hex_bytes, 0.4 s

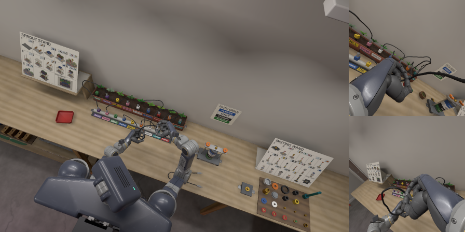R 47 1015 521, -84 52 13, 13 -2 99, 1, tips 18 34 106, 19 57 108, 6 45 62, -10 42 56, -22 42 51. L -5 1232 578, 96 26 13, 13 0 -99, 0, tips 18 -37 106, 20 -51 108, 7 -45 63, -10 -43 56, -22 -42 51. Base. Camera 1471, 13 85 51, 99 -15 0

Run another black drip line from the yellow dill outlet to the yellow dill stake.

8007FC80880C7FF7FBFFC800800800800800800800800800800800800800800800800800800800800800FFE800800800800800800800800800800800800800800800800800800
